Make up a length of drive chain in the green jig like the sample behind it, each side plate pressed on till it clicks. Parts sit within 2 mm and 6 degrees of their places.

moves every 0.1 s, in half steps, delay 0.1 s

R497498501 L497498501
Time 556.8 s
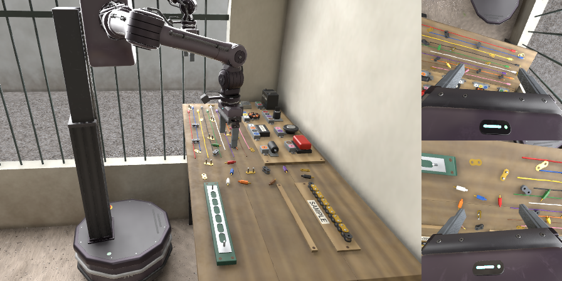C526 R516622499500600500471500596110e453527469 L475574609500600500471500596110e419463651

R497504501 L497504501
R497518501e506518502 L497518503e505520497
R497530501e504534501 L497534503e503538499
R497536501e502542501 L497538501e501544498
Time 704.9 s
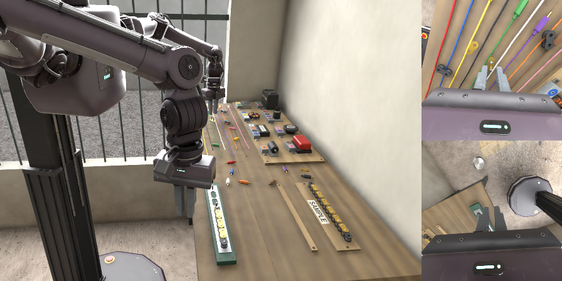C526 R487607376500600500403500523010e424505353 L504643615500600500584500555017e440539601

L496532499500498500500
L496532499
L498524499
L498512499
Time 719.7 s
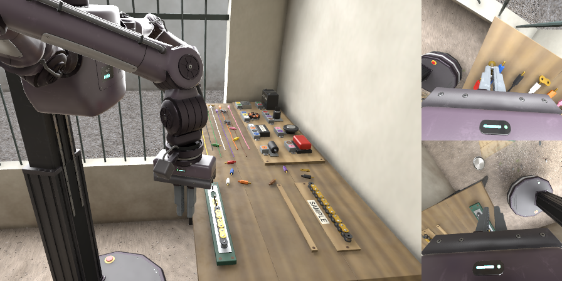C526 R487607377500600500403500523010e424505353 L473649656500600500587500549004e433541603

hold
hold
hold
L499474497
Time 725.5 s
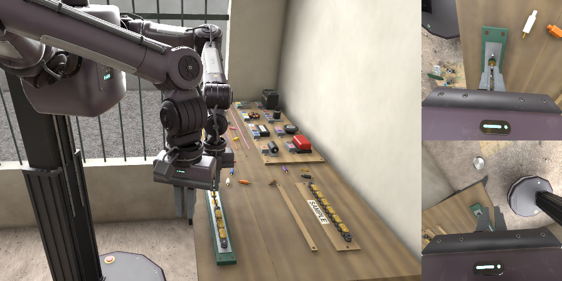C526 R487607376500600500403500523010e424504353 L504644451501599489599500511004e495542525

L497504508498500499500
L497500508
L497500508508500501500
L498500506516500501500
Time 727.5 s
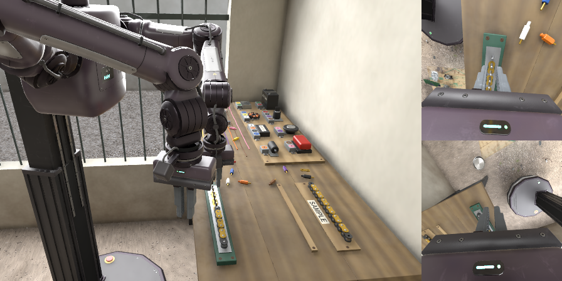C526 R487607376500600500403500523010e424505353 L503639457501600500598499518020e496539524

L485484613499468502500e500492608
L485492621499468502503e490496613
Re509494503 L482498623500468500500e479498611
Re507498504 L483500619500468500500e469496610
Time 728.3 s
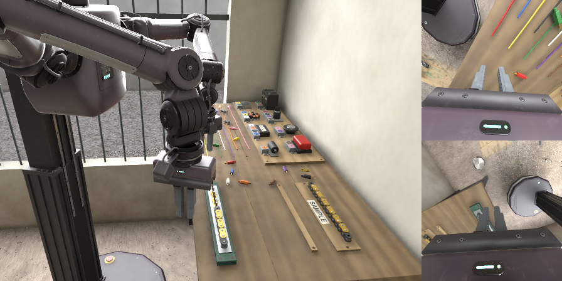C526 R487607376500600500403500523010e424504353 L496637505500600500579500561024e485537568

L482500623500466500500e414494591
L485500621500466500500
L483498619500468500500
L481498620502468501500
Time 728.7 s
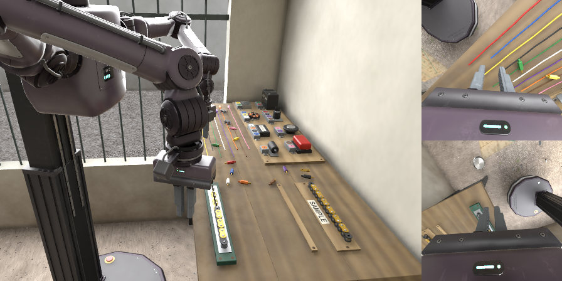C526 R487607376500600500403500523010e424504353 L492637535500600499559500581027e458537594

L483500621502466501500
L485500619502466501500
L483498619500468500500
L484498617500468500500
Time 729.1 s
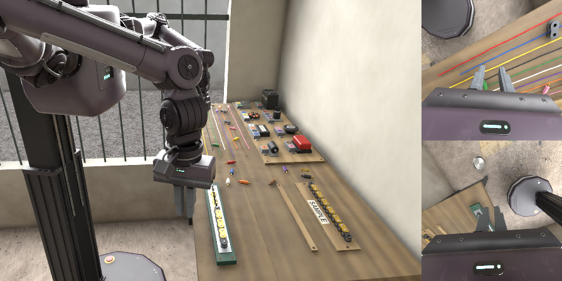C526 R487607376500600500403500523010e424504353 L489637559500600500540500592027e439539601

L485500609502470501500
L485502601502472501500e444512502
L488506587501476498500
L489510570501480498500
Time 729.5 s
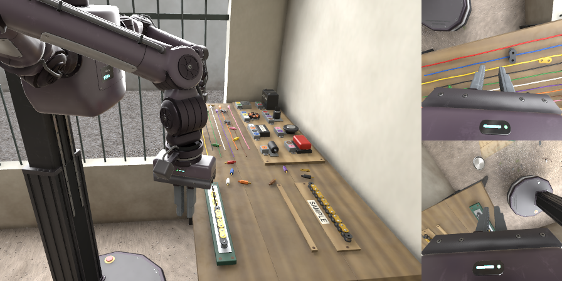C526 R487607376500600500403500523010e424504353 L485638584500600499516501599027e419542604

L490516554502484501500
L494520538502486501500
L496518520
L497514508501496498500
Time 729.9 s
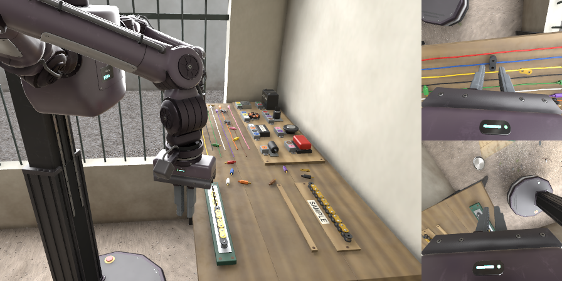C526 R487607376500600500403500523010e424504353 L483641593500600500506500600027e417542604

hold
hold
L499498497500500500500
hold
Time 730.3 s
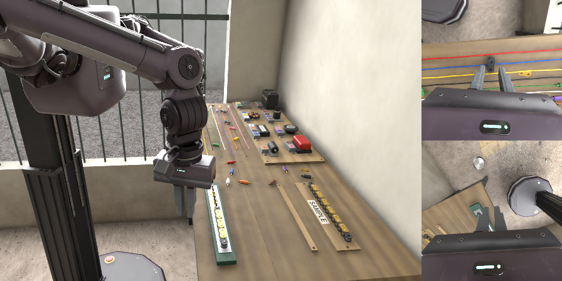C526 R487607376500600500403500523010e424504353 L483643594500600500505500600027e417542604

L498500499
L498510499
L496522499
L496528499
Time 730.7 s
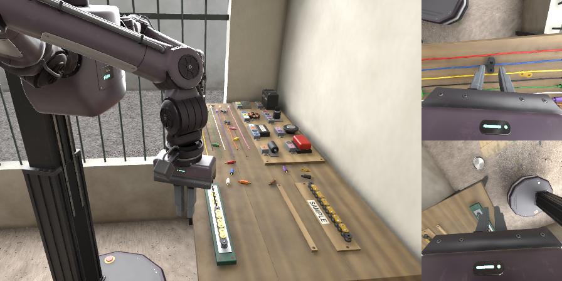C526 R487607376500600500403500523010e424504353 L483646594500600500505500600027e419541604

L497528501
L500522500
L496516499
hold
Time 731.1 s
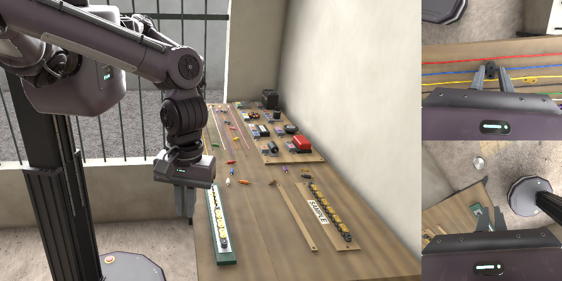C526 R487607376500600500403500523010e424504353 L483651594500600500505500600027e421541604

L498500499
L498498499500500500473
hold
hold
hold
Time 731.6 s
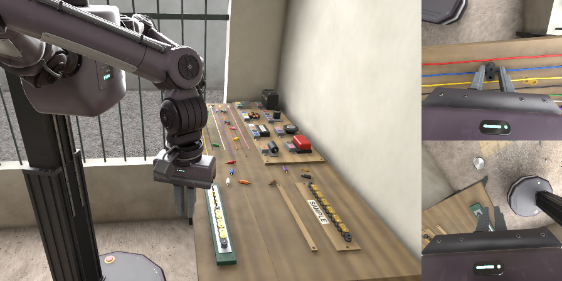C526 R487607376500600500403500523010e424504353 L483651594500600500505500600027e422541604

hold
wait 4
L499498497
L499498496
hold
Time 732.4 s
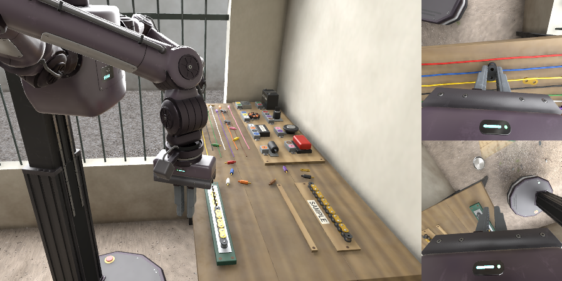C526 R487607376500600500403500523010e424504353 L483651594500600500505500600017e422541604

hold
hold
L496474499
L498448493500502500500
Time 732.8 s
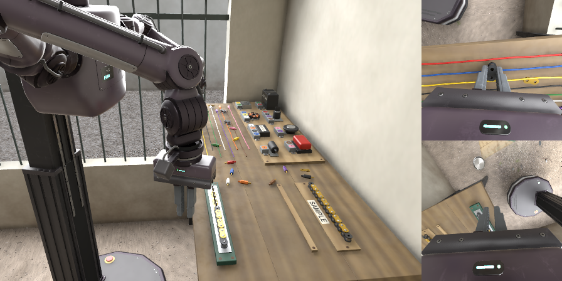C526 R487607376500600500403500523010e424504353 L483651593500600500505500600017e422541604

L503436465500512500500
L506436430500522500500
L510456400500528500500
L514480384500530500500
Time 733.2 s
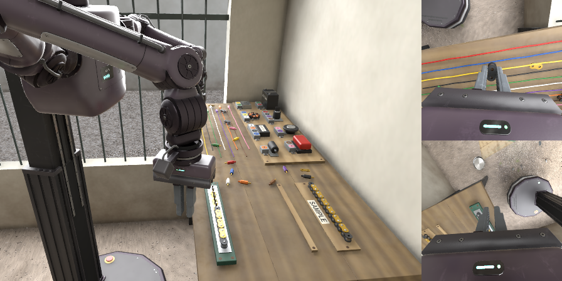C526 R487607377500600500403500523010e424504353 L485638583500600500517500599017e419541604

L514494376500532500500
L514498376500532500500
L514498378500530500500
L512498377498530499500e618488464
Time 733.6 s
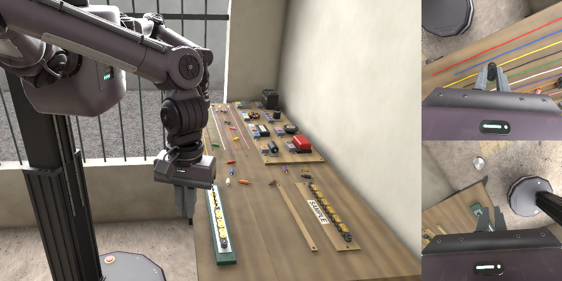C526 R487607376500600500403500523010e424504353 L489636553500600501543499590017e441539601

L512498377498530499500
L515498379500530500500
L512500375499530502500
L514498376498530499500e606498411
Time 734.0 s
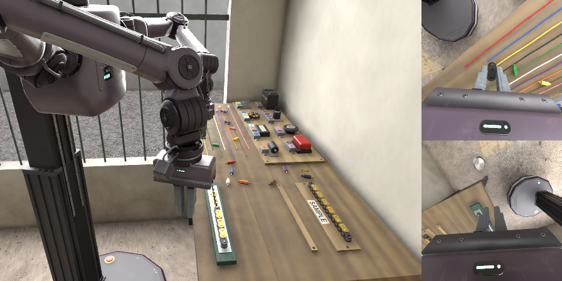C526 R487607376500600500403500523010e424504353 L493637529500600501560499580017e461537592

L514498378498530499500e596498402
L514498378500532500500e585496391
L512498377500532500500
L514498378498530499500
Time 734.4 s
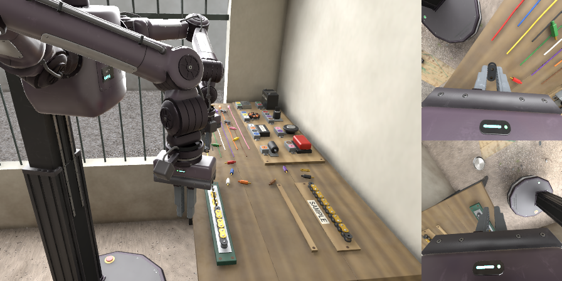C526 R487607376500600500403500523010e424504353 L497637498500600501579500561017e487537564

L514498378498530499500
L514498378498530499500e536500379
L513498380498532499500
L515498381499532497500
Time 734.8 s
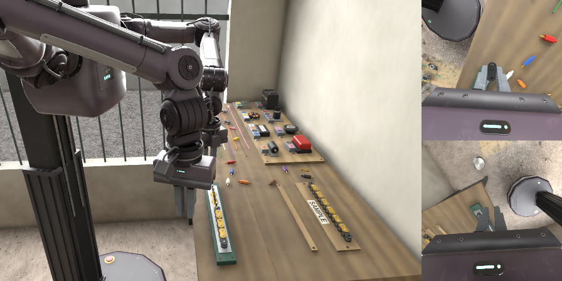C526 R487607376500600500403500523010e424504353 L501636470500600500591500541017e495538538

L513498386501528498500
L512500396500526500500
L508502412498522499500
L508506427498520499500e483504418
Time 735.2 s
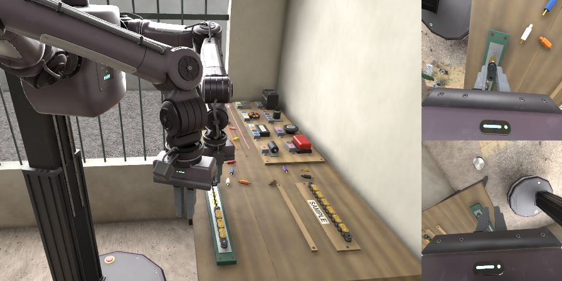C526 R487607376500600500403500523010e424504353 L504637449500600501597500524017e495539519

L506510443498516499500e483506431
L505514460498512499500e484506448
L501516477498508499500e488508466
L500514494e495514484
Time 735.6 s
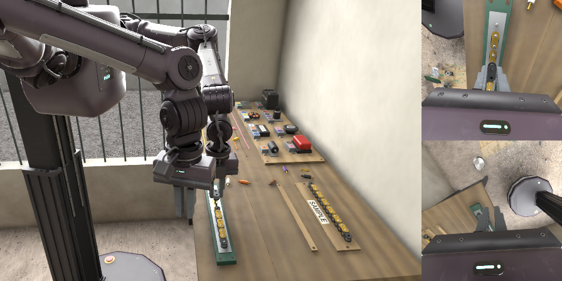C526 R487607376500600500403500523010e424504353 L505640437500600500599500513017e492540504

hold
hold
L499496502
hold
